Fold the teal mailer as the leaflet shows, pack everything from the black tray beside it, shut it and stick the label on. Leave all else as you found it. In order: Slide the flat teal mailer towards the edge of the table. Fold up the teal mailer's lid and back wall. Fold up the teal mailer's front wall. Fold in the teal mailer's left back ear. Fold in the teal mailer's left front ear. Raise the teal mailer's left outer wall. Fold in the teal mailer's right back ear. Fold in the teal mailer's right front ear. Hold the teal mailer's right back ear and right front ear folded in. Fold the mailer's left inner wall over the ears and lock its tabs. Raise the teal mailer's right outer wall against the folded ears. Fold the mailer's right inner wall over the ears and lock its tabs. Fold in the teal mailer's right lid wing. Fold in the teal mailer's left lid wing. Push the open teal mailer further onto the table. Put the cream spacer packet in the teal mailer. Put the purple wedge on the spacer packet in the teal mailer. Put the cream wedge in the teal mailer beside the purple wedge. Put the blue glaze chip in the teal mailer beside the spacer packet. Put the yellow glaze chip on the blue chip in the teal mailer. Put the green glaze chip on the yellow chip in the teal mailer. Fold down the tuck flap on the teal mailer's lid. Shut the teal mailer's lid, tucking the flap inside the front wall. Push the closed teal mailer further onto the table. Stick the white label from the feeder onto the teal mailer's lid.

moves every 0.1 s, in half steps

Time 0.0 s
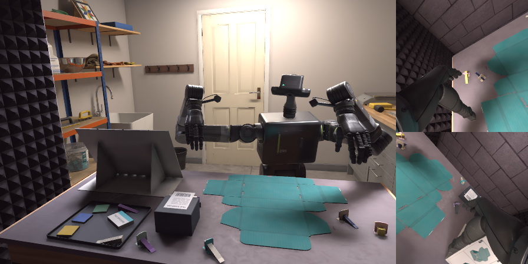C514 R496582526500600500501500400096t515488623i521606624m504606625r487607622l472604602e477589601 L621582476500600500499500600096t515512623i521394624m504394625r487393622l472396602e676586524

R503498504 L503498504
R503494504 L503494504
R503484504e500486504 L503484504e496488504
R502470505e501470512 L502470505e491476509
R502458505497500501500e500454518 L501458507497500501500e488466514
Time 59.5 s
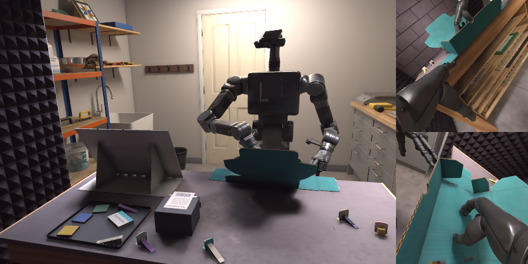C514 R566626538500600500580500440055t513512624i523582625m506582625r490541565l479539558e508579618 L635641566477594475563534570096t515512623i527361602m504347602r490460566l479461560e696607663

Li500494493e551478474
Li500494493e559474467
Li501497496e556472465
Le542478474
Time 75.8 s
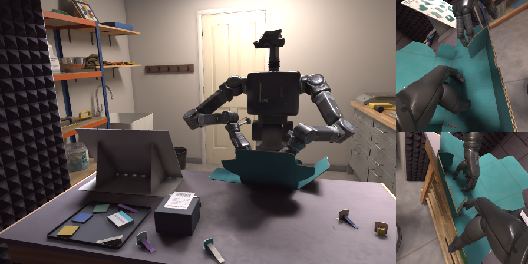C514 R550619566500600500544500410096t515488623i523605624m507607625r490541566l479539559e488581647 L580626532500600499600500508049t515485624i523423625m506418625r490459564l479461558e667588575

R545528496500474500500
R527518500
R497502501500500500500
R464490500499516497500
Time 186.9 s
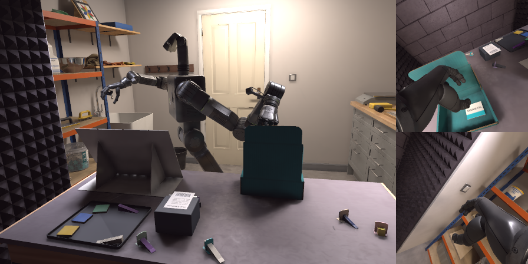C514 R352554695463591479421458455057t515510624i524583626m507583625r490540567l479539559e431536781 L554574517471596495518510598043t515482625i524425626m507425625r490460566l479461560e552585592

L461390503485488508500t501492499i499506499m500506499r500500499l500500499
L448394501485488508500t500499500i500501500m500501500r500501500l501500500e522464500
L431406494485490508500m500499500r500500501e521466499
L418420490487492507500r500500501l500500501e515472488
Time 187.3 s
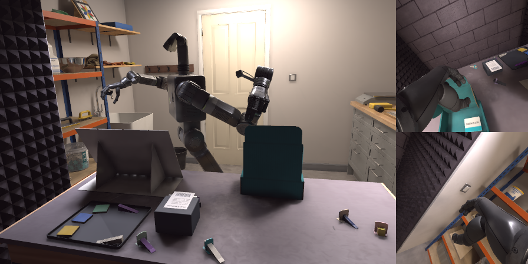C514 R352554695463591479422458455057t515510624i524583626m507583625r490540567l479539559e431536781 L545556517468593484510520597038t515480624i524427626m507427625r490460566l479461559e556578591

L402438482490498506500t500501500e507484468
L395454476493500505500e503486454
L390472469496504504500e495494439
L387486466498508504500e489496432
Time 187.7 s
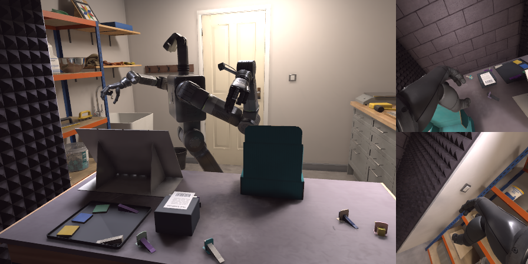C514 R352554695463591479421458455057t515510624i524583626m507583625r490540567l479539559e431536781 L522546512464591479509526596040t515480625i524426626m507426625r490460566l478461560e557575583

L384496464501510503500e488492431
L386504465504512502500e488488436
L387512463504514500500e478494428
L389520462505514498500e460508415
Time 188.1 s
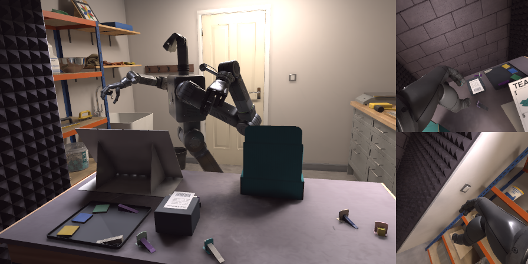C514 R352554695463591479422458455057t515510624i524583626m507583625r490540567l479539559e431536781 L500547505463591484517524596040t515480625i524426626m507426625r490460566l478461560e554573569

L388526459507514499500e450512412
L388532459507516499500e456506427
L393536459507516499500e464498442
L396540461509516500500e455506444
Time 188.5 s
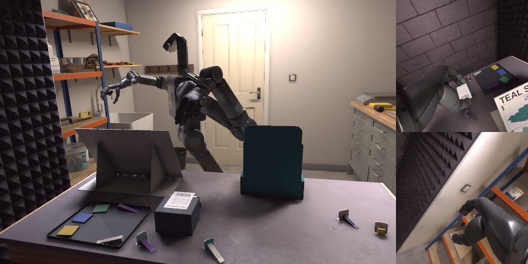C514 R352554695463591479421458455057t515510624i524583626m507583625r490540567l479539559e431537781 L479554497462592493528518594040t515480625i524426626m507426625r490460566l478461560e546574553

L396544461509518500500e453506447
L398548462510518498500
L401554461510518498500
L402560459510516498500
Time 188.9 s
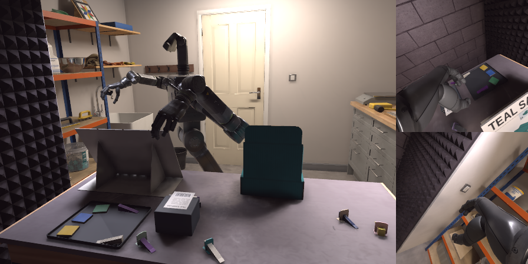C514 R352554695463591479421458455057t515510624i524583626m507583625r490540567l479539559e431536781 L459564490463593505540511591040t515480625i524426626m507426625r490460566l478461560e538573543

L405564461510516498500
L409570463512518499500
L413574463511518501500
L417580465511516501500e468482466
